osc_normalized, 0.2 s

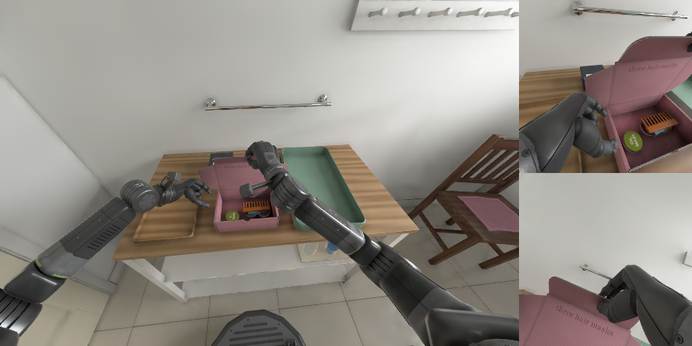R 549 -14 275, 71 38 -60, 64 1 76, 2, tips 15 34 124, 20 51 126, 3 50 125, -13 49 122, -28 50 109. L 504 150 126, -3 -62 -78, -100 -2 5, 31, tips 15 -15 125, 15 -78 126, 6 -43 75, -10 -40 66, -21 -39 59. Base. Head -5 42. Camera 87 -6 633, 72 -7 -69, -9 -100 0

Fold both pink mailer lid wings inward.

[-0.066, -0.061, 0.116, 0.015, 0.067, 0.001, 0.87, 0.000, -0.027, 0.003, 0.002, 0.031, 0.001, 0.002, 0.032, 0.000, 0.001, 0.030, -0.004, 0.004, 0.027, 0.000, 0.063, 0.099, 0.106, -0.185, 0.133, 0.045, 0.63, 0.000, -0.033, 0.000, 0.000, 0.050, 0.000, 0.000, 0.000, 0.000, 0.000, 0.000, 0.000, 0.000, 0.000, 0.000, 0.000, 0.000, 0.000, 0.000, 0.000]
